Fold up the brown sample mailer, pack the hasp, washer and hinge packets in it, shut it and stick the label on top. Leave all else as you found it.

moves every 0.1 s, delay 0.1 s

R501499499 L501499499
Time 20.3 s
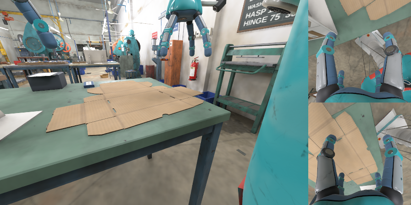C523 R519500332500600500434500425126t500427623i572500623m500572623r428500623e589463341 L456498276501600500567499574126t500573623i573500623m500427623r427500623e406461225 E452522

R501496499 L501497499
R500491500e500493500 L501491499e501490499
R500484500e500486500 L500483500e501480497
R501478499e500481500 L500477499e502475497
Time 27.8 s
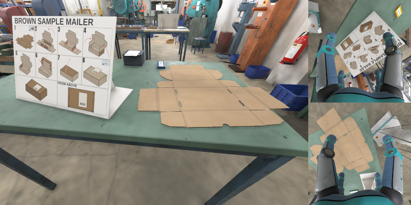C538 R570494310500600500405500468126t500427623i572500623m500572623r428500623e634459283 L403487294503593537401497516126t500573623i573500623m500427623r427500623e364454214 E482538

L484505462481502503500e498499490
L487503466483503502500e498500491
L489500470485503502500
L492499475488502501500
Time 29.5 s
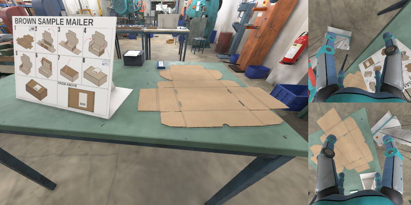C538 R570494310500600500405500468126t500427623i572500623m500572623r428500623e634459283 L394489271500600500403500524126t500573623i573500623m500427623r427500623e363452208 E482538

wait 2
R500499499
R497500498498499502500
R493501495496497504500
R489503492494495506500
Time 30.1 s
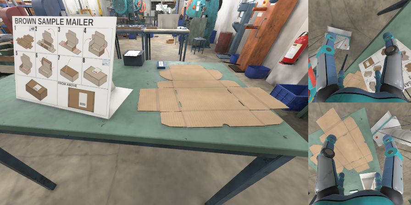C538 R569495310498600498406498467126t500427623i572500623m500572623r428500623e634459284 L394489271500600500403500524126t500573623i573500623m500427623r427500623e363452208 E482538

R484504489491494509500e499505503
R479503486488493512500e499506504
R475501483487492515500e497506505
R472499482485492518500e498509505
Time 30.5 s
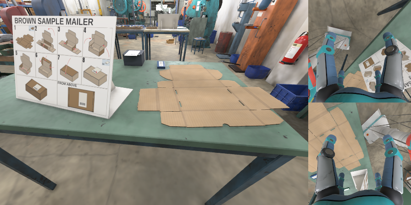C538 R561496304485597483411479460126t500427623i572500623m500572623r428500623e633462285 L394489271500600500403500524126t500573623i573500623m500427623r427500623e363452208 E482538

R468496480483492521500e497509506
R466492480482493523500e496511507
R464486481481495526500e495511507
R463480484479497528500e495513507 Le500500500
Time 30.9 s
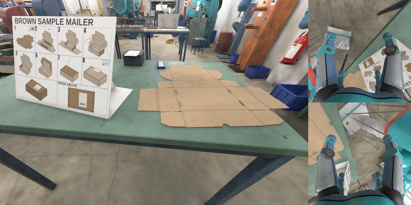C538 R546494295459580456428442461126t500427623i572500623m500572623r428500623e631466288 L394489271500600500403500524126t500573623i573500623m500427623r427500623e363452208 E482538

R463474489478500529500e495515509
R463470496478503530500e494516508 Le500499499
R465467504477507531500e494517507
R468466515476511529500e493518507 Le500504502
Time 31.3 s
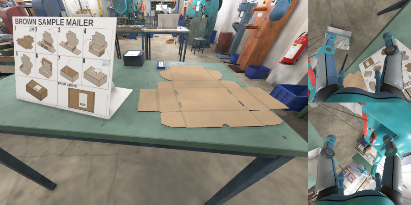C538 R529481291432537437462409487126t500427623i572500623m500572623r428500623e628473292 L394489271500600500403500524126t500573623i573500623m500427623r427500623e363452207 E482538

R470468526476515527500e493517507
R473473536476519524500e493518506
R476480546475522520500e492518506 L500499499
R480490553474524516500e490521506
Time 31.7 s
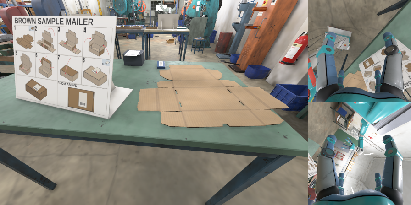C538 R516467305413486452501404527126t500427623i572500623m500572623r428500623e625480295 L394488271500600500403500524126t500573623i573500623m500427623r427500623e363453208 E482538

R482502557474525510500e491519505
R484513559474525505500e492517504
R486522557474524500500e490516505
R487531551475522495500e489515505
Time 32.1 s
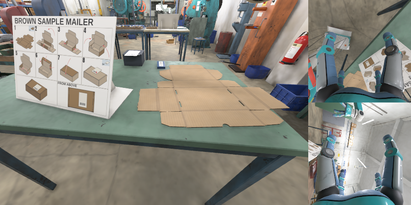C538 R508469331407465496527422556126t500427623i572500623m500572623r428500623e620488298 L394489271500600500403500524126t500573623i573500623m500427623r427500623e362453208 E482538

R487537543476519491500e490512505
R487540533476515488500e489511505
R487541523478511486500e490508505
R487540513479506485500e489506506
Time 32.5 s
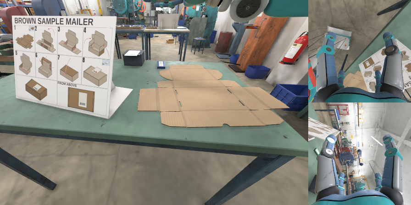C538 R502487350406484530534440573126t500427623i572500623m500572623r428500623e615492300 L394489271500600500403500524126t500573623i573500623m500427623r427500623e362453208 E482538

R486538503480502485500e489505506
R487536495482499485500e489504506
R488531487484495485500e490503505
R489526482485493486500e491502505
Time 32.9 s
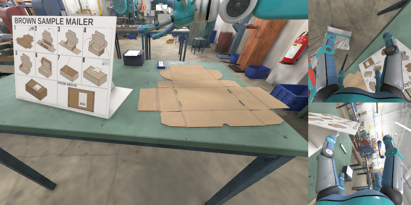C538 R496505350406515532522456587126t500427623i572500623m500572623r428500623e611494303 L394489271500600500403500524126t500573623i573500623m500427623r427500623e363453208 E482538

R491521479486492488500e491501505
R492517478488491490500
R493512478490491492500
R495510479491491493500
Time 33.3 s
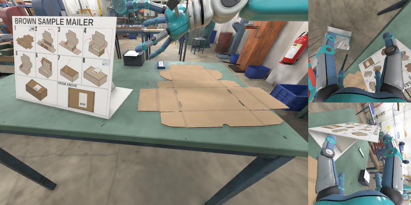C538 R492515341408535515504471596126t500427623i572500623m500572623r428500623e607494305 L394489271500600500403500524126t500573623i573500623m500427623r427500623e362453208 E482538

R497507481493492495500
R497504484495494497500
R498502488496495497500
R499500493e498497502
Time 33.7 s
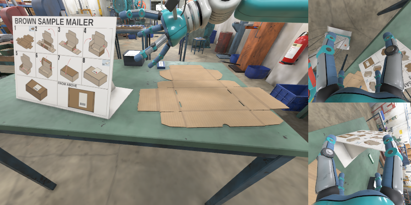C538 R491518333409542501492481598126t500427623i572500623m500572623r428500623e606495306 L394489271500600500403500524126t500573623i573500623m500427623r427500623e362453208 E482538

Re500497501
hold
hold
hold
hold
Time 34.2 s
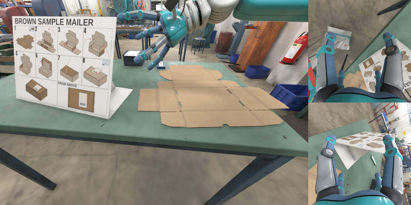C538 R491518332410543499491482598126t500427623i572500623m500572623r428500623e606494306 L394489271500600500403500524126t500573623i573500623m500427623r427500623e362453208 E482538

R501497499
hold
hold
hold
R490514496502503507500t500507500i493500500m500493500r507500500
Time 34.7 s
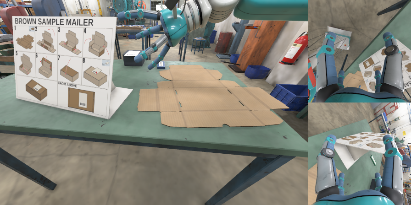C538 R491518332410543500491482598126t500427623i572500623m500572623r428500623e606494306 L394489271500600500403500524126t500573623i573500623m500427623r427500623e362453208 E482538

R480528493503507513500t500512500i488500500m500488500r512500500
R477532492504508514500t500511500i489500500m500489500r511500500
R477527493504507513500t500509499i490500499m500490499r510500499
R478521495503506509500t500506500i489500500m500489500r511500500
